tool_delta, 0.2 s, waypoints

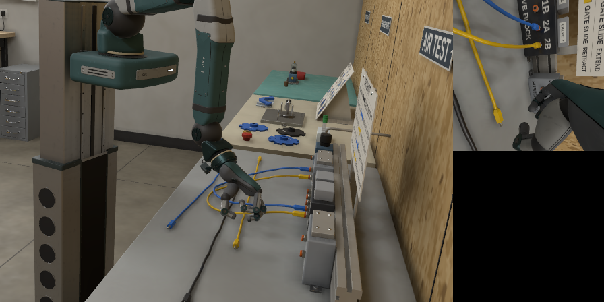R 79 516 1173, -7 78 -62, 100 6 -4, 14, tips 18 27 107, 17 67 108, 6 43 74. Base. Camera 582, 2 28 96, 100 -9 0

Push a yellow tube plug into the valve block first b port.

R506494522501503509501t501500500i500500500m500500499 B500500500
